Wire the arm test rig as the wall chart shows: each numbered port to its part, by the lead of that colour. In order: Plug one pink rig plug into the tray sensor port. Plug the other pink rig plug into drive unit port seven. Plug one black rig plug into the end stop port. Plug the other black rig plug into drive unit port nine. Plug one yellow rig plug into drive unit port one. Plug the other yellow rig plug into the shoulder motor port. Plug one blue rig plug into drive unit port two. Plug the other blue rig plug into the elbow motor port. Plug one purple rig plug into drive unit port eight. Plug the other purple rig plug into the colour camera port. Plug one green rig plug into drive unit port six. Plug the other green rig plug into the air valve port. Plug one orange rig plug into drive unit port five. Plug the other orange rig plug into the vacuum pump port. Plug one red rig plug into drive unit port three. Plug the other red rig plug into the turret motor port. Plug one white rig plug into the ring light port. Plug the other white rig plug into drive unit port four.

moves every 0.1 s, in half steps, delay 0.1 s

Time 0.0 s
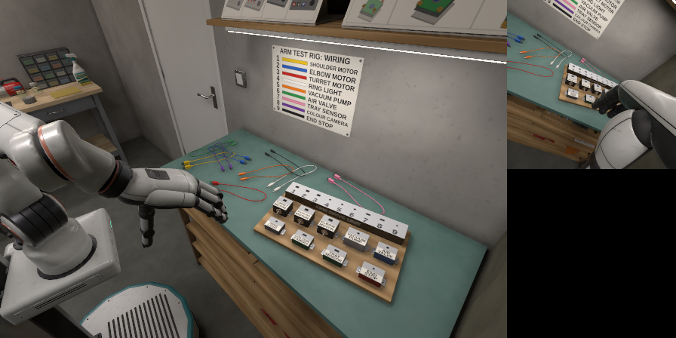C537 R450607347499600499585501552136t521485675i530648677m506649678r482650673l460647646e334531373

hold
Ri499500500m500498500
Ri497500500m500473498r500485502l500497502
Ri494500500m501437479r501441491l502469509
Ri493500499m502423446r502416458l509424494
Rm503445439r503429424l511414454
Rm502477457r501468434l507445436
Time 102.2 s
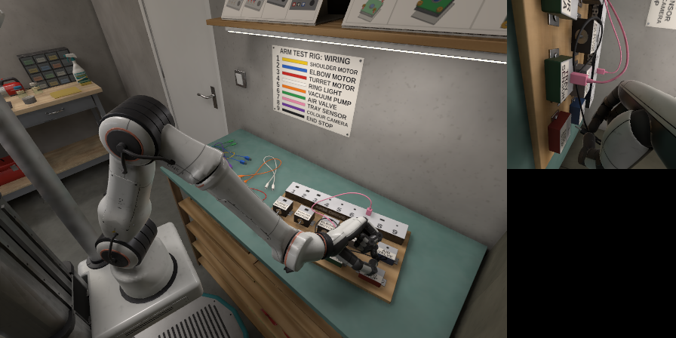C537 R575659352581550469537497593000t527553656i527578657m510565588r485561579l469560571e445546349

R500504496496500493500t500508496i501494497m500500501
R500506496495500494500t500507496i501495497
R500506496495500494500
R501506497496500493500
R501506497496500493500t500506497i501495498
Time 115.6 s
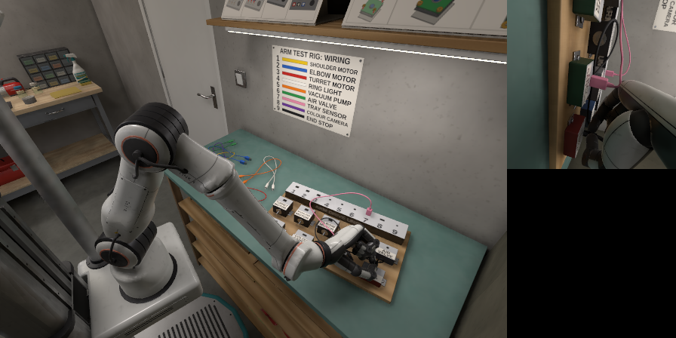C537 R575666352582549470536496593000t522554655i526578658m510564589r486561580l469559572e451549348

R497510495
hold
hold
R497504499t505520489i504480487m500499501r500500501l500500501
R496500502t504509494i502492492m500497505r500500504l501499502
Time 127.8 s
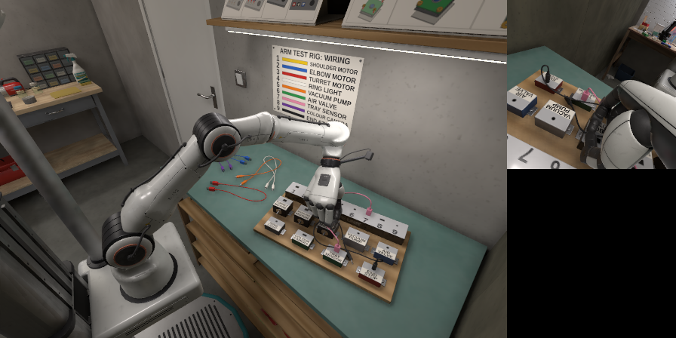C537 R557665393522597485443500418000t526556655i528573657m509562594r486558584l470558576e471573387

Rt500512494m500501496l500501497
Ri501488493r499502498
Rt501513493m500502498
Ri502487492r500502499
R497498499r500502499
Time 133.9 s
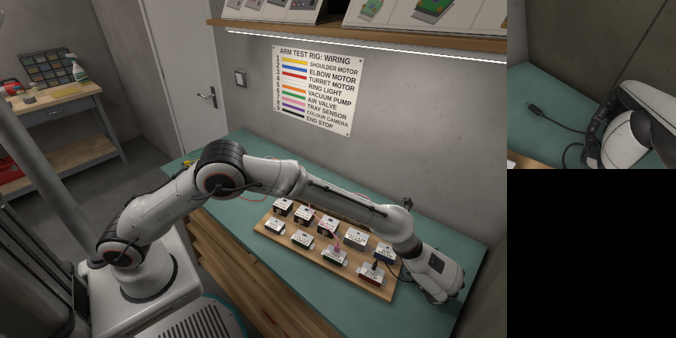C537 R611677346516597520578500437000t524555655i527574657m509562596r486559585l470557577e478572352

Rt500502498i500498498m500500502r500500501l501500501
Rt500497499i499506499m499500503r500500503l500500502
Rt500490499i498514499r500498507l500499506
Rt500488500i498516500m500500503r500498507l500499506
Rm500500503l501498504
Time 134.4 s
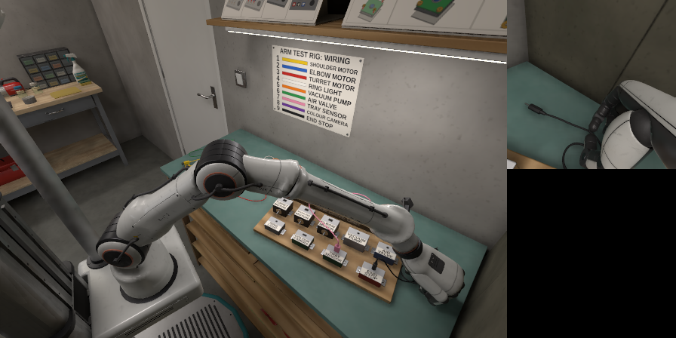C537 R611677346516597520578500437002t524549654i525583656m509562599r486557590l469556581e478572352

Rm500500503l501500502
Rm500500503
Rm500500503
Rm500500503
Rm500500503
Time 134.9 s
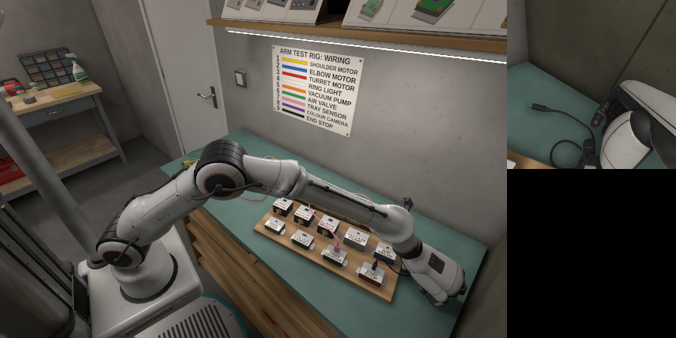C537 R611677346516597520578500437013t524543654i524591657m509562603r486557593l470556585e478572352

hold
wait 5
R497490499
R498476501
R498458501
R498446501
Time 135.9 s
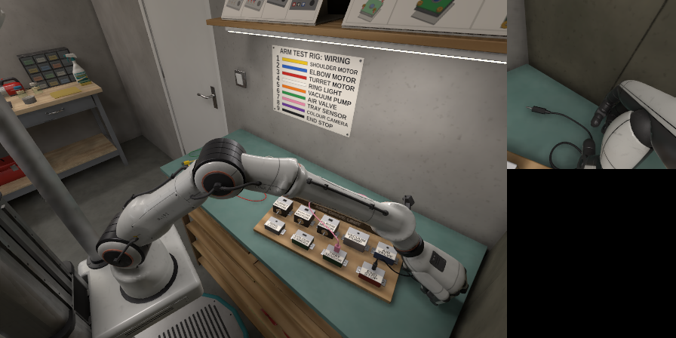C537 R611674346516597521578500437012t524543655i524591657m509562606r486557593l470556585e477572352

R498442501
R496448502
R496458502
R498468501
R497480499
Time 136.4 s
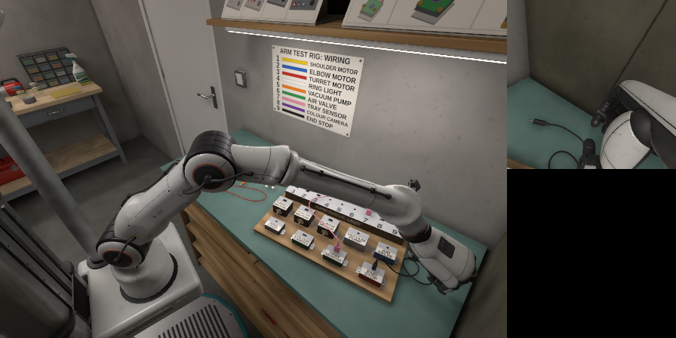C537 R611661346516597520578500437012t524543655i524591657m509562606r486557593l470556585e474567352

hold
hold
hold
R489484497t500501499i500498499
R481466490t501507497i501493497m500500497r500501498l500500498
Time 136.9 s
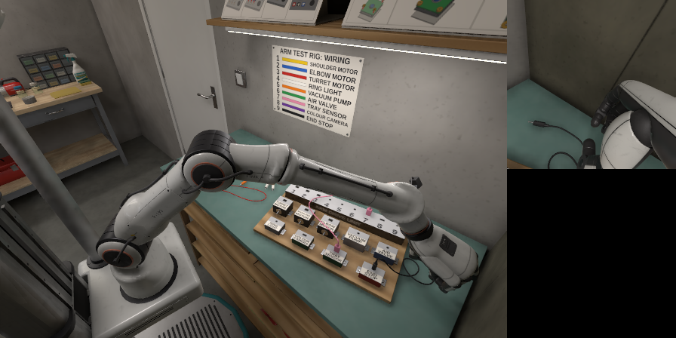C537 R611660346516597520578500437012t524543655i525591657m509562606r486557594l470556585e473567352

R471448483t500502499i500498499m499500500r499500500l500499500
R465440480t501507498i501493497m500500497r500501498l500500498
R456426476t500498502i500501502m500500502r500500501l500500501
R449414472t500501500i500497500m500501500r500501500l501500500
R447406471t499497502i499503502m500500502r500500502l500500501
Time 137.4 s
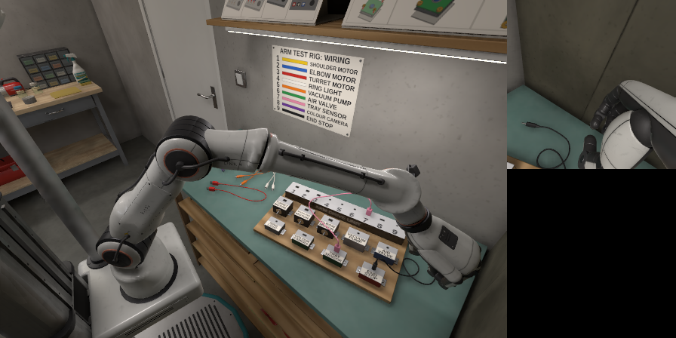C537 R602644341517596520578499437005t525548653i525586655m509561604r486557593l470556584e464558351

R447408471
R450416474
R456428476
R465442480
R472450485
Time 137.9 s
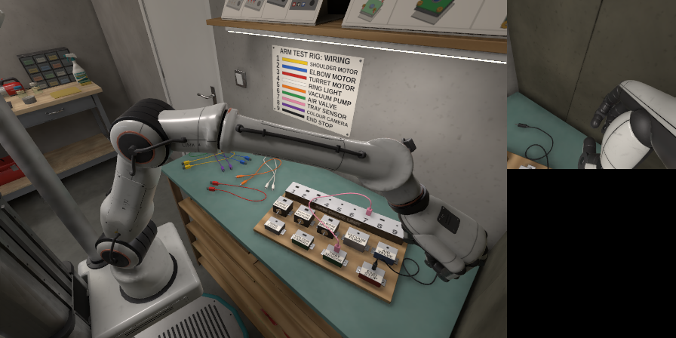C537 R589622333517596520577499437008t524546655i525588656m509562605r486557594l469556584e449548349

R478464489
R485474492
R492486497
hold
hold
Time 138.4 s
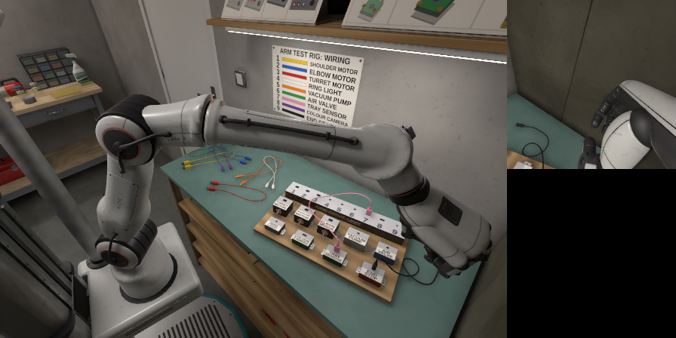C537 R585615331516597520577500437008t524546655i525588656m509562605r486557594l469556584e444546349

hold
hold
R497498499 B499504500
B497516500
B494530500
Rl501500500 B493536500
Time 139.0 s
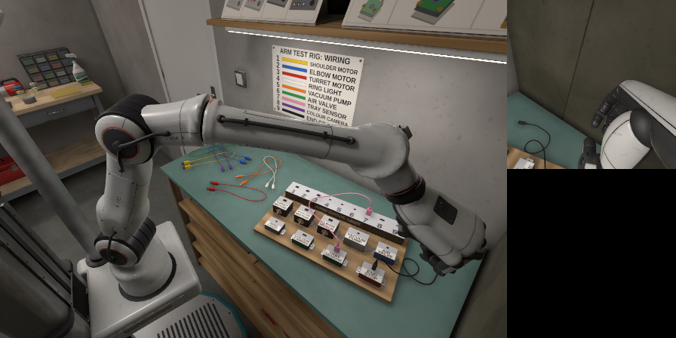C537 R583615333516597521578501437008t524546655i525588656m509562605r486557594l469556584e442546351

B494530500
B497516499
hold
hold
hold
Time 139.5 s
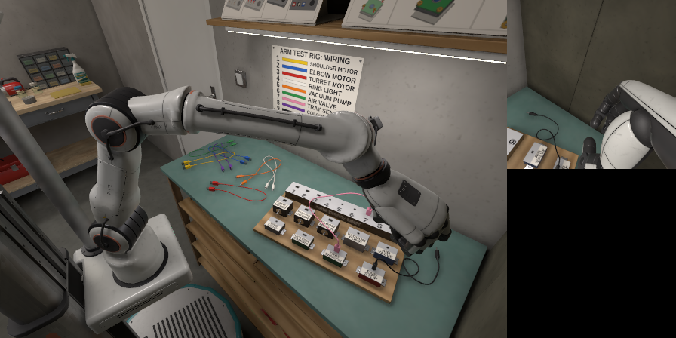C537 R575615341516597520577500437008t524545655i525588656m509562605r486557594l470556584e433546360

hold
hold
hold
R510506506502498499500
R527516513504494498500
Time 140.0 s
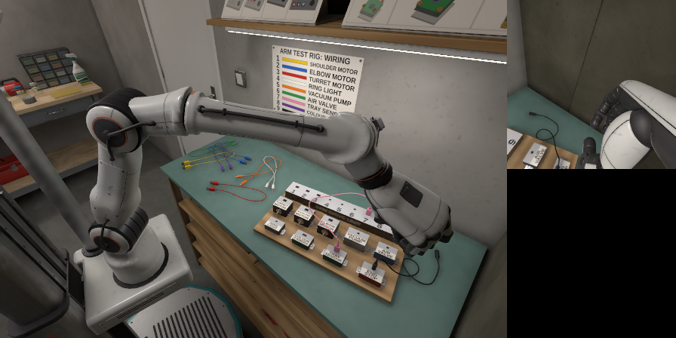C537 R575615341516597520578500437008t524545655i525588656m509562605r486557594l470556584e434546360

R541528519505492497500
R554536522509492495500
R567546524510492493500
R576556526512490492500
R582564527512490489500
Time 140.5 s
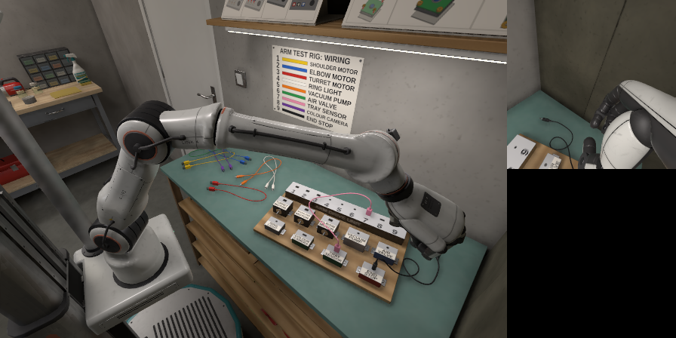C537 R590625348517595528582502443008t524545655i525588656m509562605r486557594l470556584e446552359

R583572525512490489500
R582576523511492487500
R579580522512494485500
R572582521512494485500
R565580516511496486500
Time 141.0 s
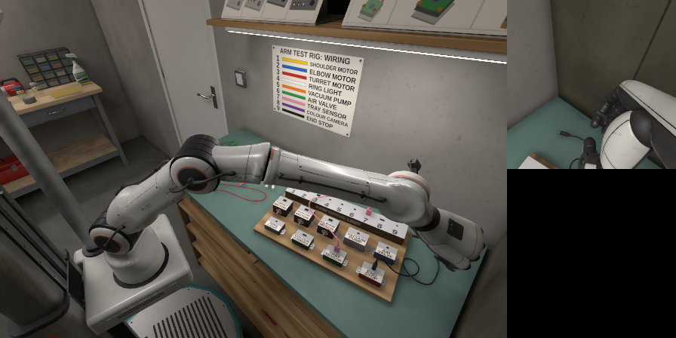C537 R613646355520590539588501452008t524545655i525588656m509562605r486557594l470556584e466571356

R553576511509500486500
R540570508507500487500
R525562505
R512552501503502494500
R503536501
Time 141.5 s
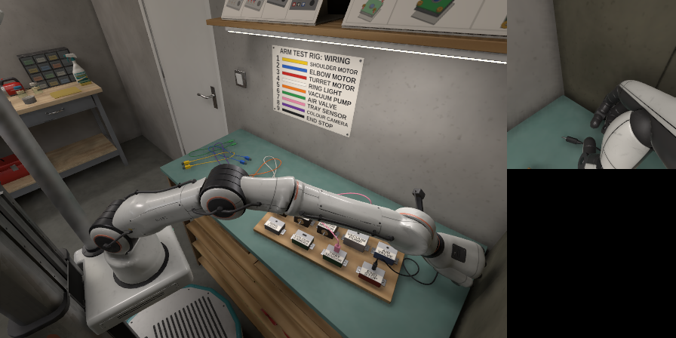C537 R625666358525586545589498454008t524545655i525588656m509562605r486557594l470556584e477589354

R498524501
R498510501
hold
hold
hold
R502508508t500501500i500499500
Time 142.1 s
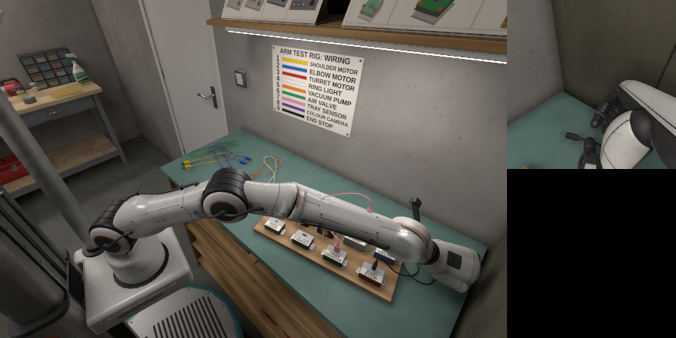C537 R626671358527585546588497453008t524545655i525588656m509562605r486557594l470556584e478592354

R507518517499502498500t501505498i501496498m500500498r500500498l500500498
R509526522t500502499i500499499m499500500r499500500l500499500
R508522520499504498500t501505498i501495498m500500498r500500497l500500498
R507520517t500498501i500502501m500500502r500500501l500500501
R506512515t500501500i500498500m500501500r500500499l500501500
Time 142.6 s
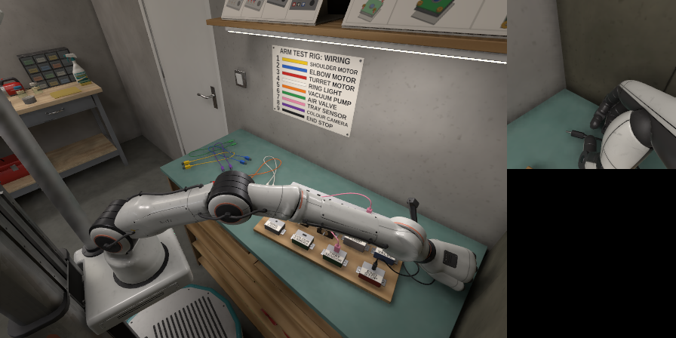C537 R628676362528585545588496452003t525549653i525586655m509561604r486557593l470555584e480596356

R505510513t499497502i499502502m500501502r500500502l500500502
R506506515
R505504513m500500501l501500501
R503502510
hold
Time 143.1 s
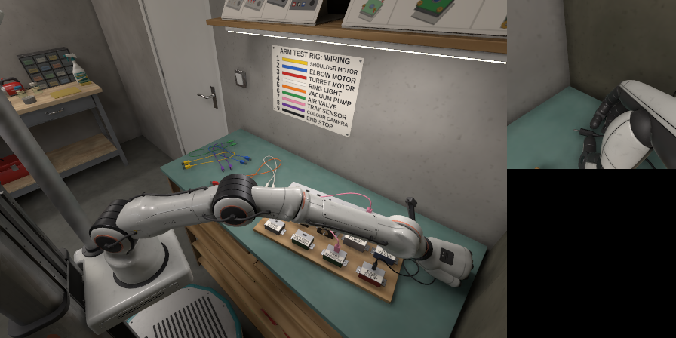C537 R630679366529585545587496451006t524547655i525587657m509562605r486557594l469555585e482600358

hold
hold
Rt500505500i501494500
R499502503
hold
Rt500503500i501494499
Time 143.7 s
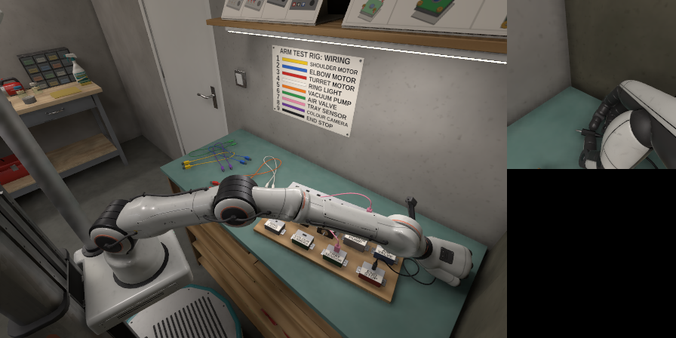C537 R631680367529585545587496451000t525552654i526582657m509562605r486557594l470556585e482601358

Ri500494500
Rt500498500i500499499
Rt500505497i501494496m500500498r500500498l500500498
Rt501513493i503487491m500499495r500500496l500500496
Rt502519490i504482489r500500496l501500496
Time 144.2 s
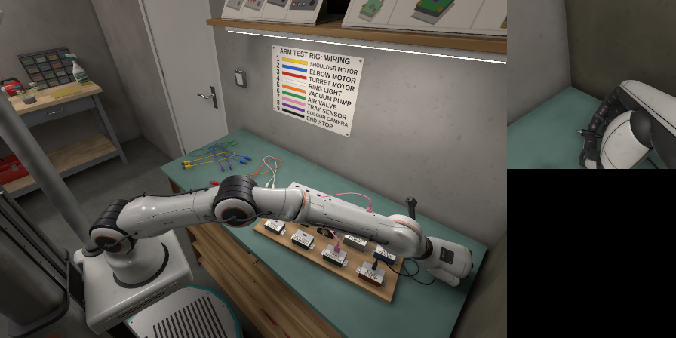C537 R631680367529585545587496451000t525552654i526578656m509562604r486557593l470556584e482601358

Rm500500495r500500496l501501496
Rt502520490i504481490m500500495r500500496l501501496
Rr500500496
Rm500500496r500501496l500501497
Ri504482488m500500496r500501496l500501497
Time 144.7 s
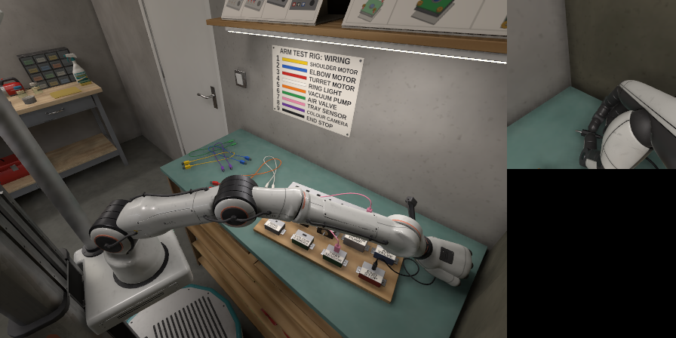C537 R631680367529585545587496451000t525552654i526578657m509561596r486557586l470557578e482601358

hold
Rt502521489m500501496r499501496l500501497
R496496502
R496490502
R496480502t502519490i503483490m500502498r500502498l500501498
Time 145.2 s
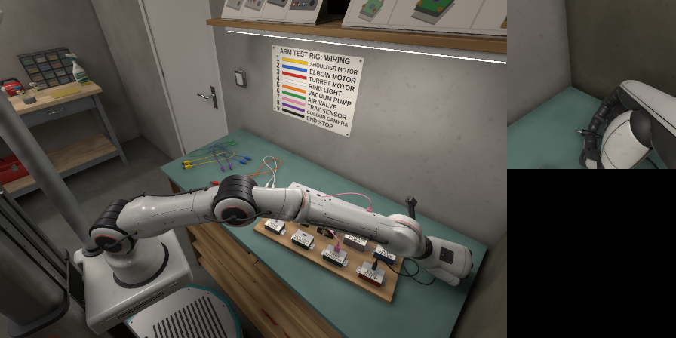C537 R631679367529585545587496451000t525552654i526578657m509562591r486558581l469559573e482600358

R497472499t502515492i503487492m500501497r500502498
R497468499t501510495i500491495m500501497r500502498l500501498
R496470500t501509495i498492495m500501499r499502499
R496474502
Rm500500501l501500501
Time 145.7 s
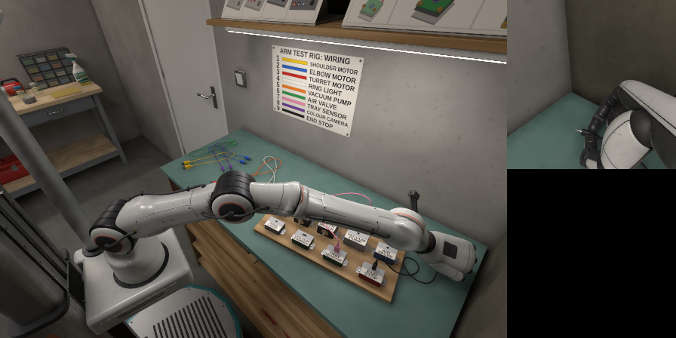C537 R631673367529585545587496451000t524553654i526578657m509564588r486561579l469560571e481597358

R498496501
hold
hold
R495486498508506503500
R492476497516512505500
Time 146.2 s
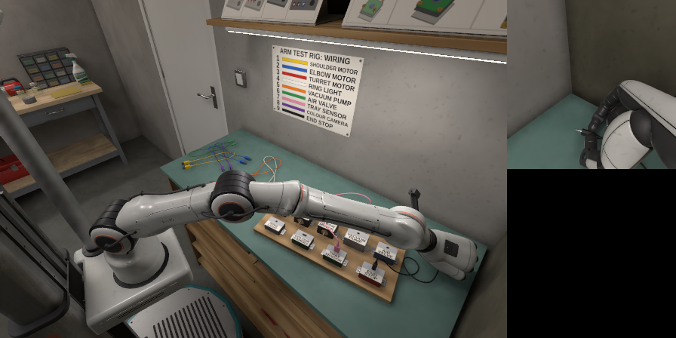C537 R631672367529585545587497451000t525553654i526578656m509564588r485562579l469560572e481597358

R488468495523516506500t502510495
R486464494529520508500t502512494i502489494
R482452491535524511500t502514493i502487493m500500501
R479444490540528513500t503517491i503486491
R478442491546532514500t503519490i503484490
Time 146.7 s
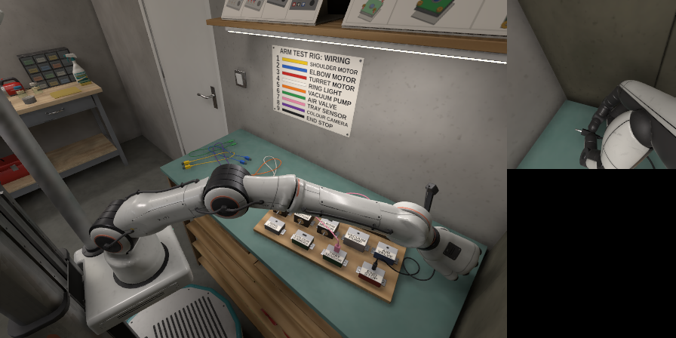C537 R628661366533572561575519437000t524553654i526578656m509564589r485562579l469560572e478591357

R477440494549534515500t503520489i503482489
R477438494549532517500i500481488
R476438492548532518500
R477438494549532520500t505520488
R476436497549532520500
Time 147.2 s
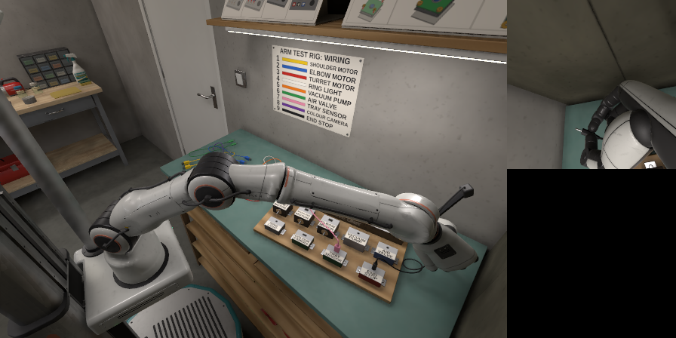C537 R623644364548546575547559434000t524553654i526578657m509564589r485562579l469560572e473581354

R476436497549530520500
R474436498549530520500i503483490
R474434498547530521500
R472430499550530522500
R472432499550530522500
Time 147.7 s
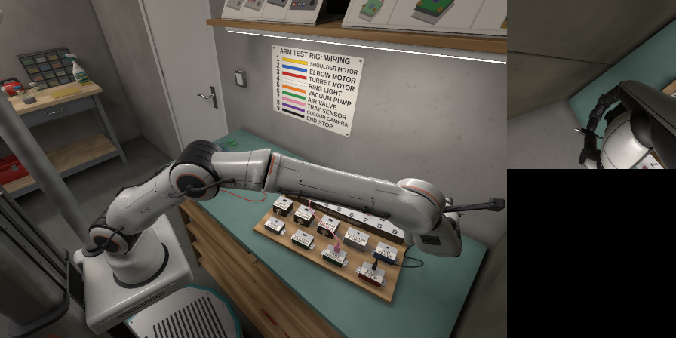C537 R618626363566521572515590460000t525553654i530577656m509564589r485562579l469560572e466572352

R476434501548528523500
R474440511549526524500
R474452523548522527500
R470470543548520531500
R471484558547518534500
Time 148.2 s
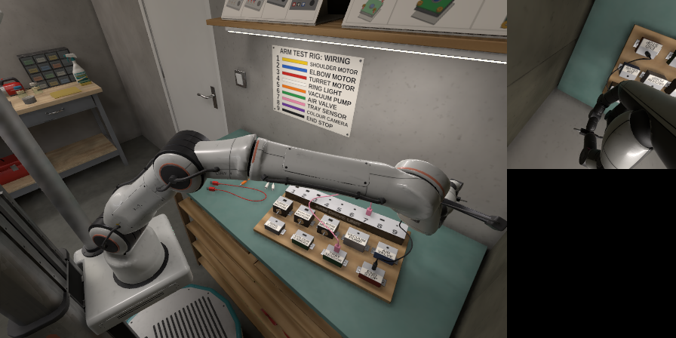C537 R612610365581509558486599505000t525553654i531577657m509564589r485562579l469560572e461566352

R472500564546514537500t504521488i499482489
R476510558544514538500
R485530544544514540500
R492546533543514543500
R497558524541516544500
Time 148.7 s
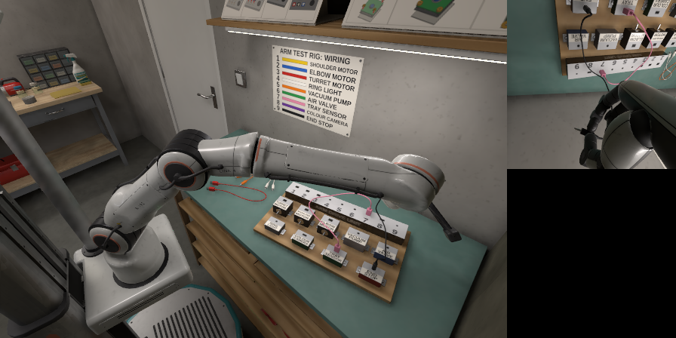C537 R607615379586517548457577548000t525553654i529577657m509564589r485562579l469560572e462566354

R497556524541516544500
R497558524539514545500
R498558522536512544500
R499560521536512544500
R499558521536512542500
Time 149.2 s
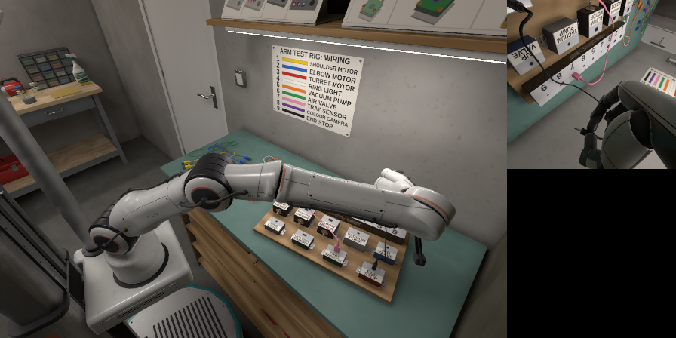C537 R606632385581538545443531576000t525553654i529578657m509564589r485562579l469560572e472580352

R499558516528510537500t506521487i501482489
R498560514525508530500
R498558510515504517500
R499556503507502505500
R498540501503500501500t505519489i501484490m500500499
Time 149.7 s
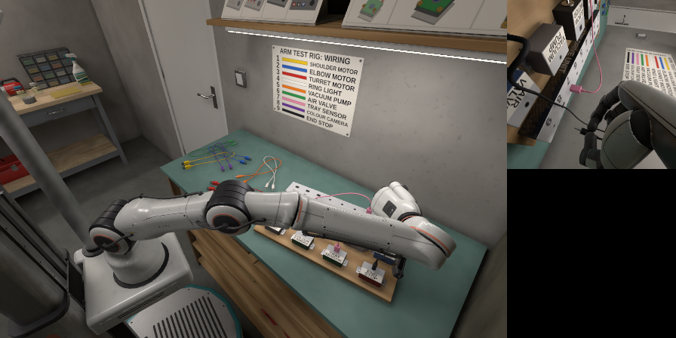C537 R606650389572550548446497584000t526553654i528578657m509564589r485562579l469560572e480597350

R497528499t504515492i500488493l500500499
R498512501t503510495i498491495m500501498r500501498
Rt502508496i495491494r500501499
Ri500490494m499500500l501500501
R496498500i501491494m500499501r500500501
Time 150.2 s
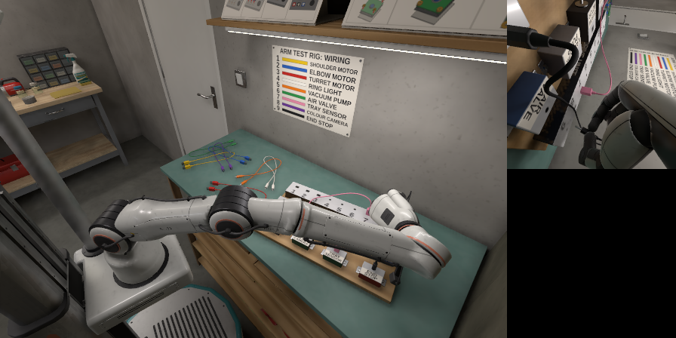C537 R606655389572550549446496584000t527553654i526580658m509565587r485562578l468560571e481601349

hold
hold
hold
Rt502508496i502492495
R500500500501500497500t501506497i501493496
R504504498503500492500t500505498i501494497
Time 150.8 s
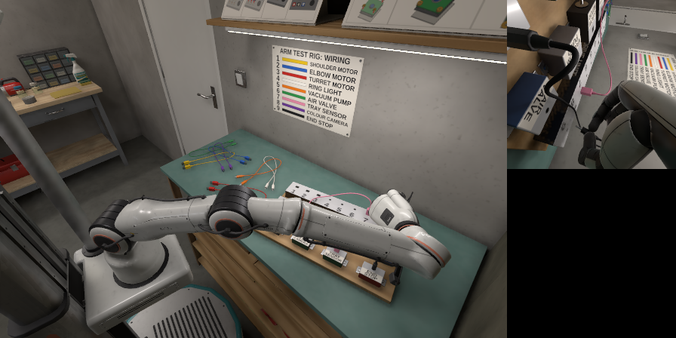C537 R606655389572550549446496584000t527553654i526580658m509564588r486562579l469560572e481601349

R503508496504500491500t500504498
R503508496504500491500i501495497
R503506496504500491500t500503498
R503506496504500491500t500503499
R499504498i501496498m500500501r500499500
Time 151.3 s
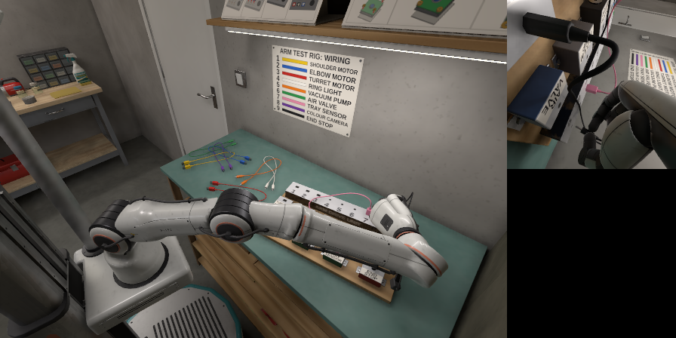C537 R608657388575543550445498584000t527552654i526579657m509564588r486562579l469560572e481603348

R498504501l501499501
R498502501t499504498
R496504502m500500501r500500501
hold
R494502501m500500501l501500501
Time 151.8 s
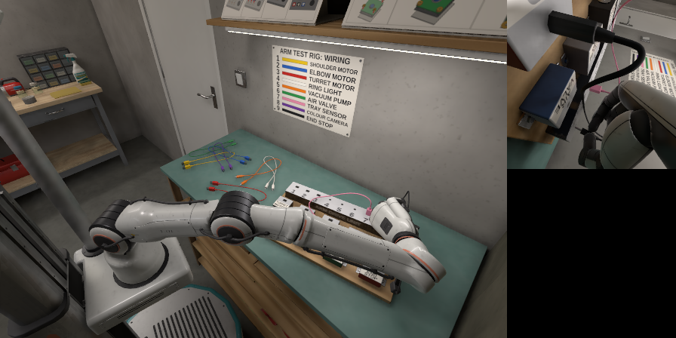C537 R609659388576540551445498584000t526552654i526579657m509564589r486561580l469559572e481604348

R493502499t501503499
R491502500t501504499
R491500500t501505498i500495498r500500499
R492500502t501506497i501495497m500500499l500500499
Rt501505498i501496498
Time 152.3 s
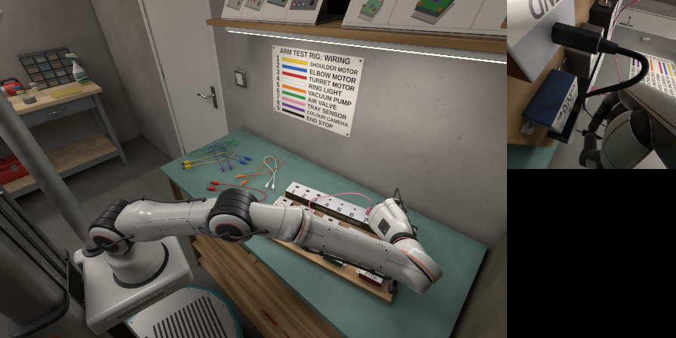C537 R607660388576540551445498584000t525552654i526579657m509564590r486561581l469559573e481602348

Rt501503498i500497498
Rt501504498
Ri501496498
Rt502506497i501495497
Rt502508496i502493496m500500501l501500501
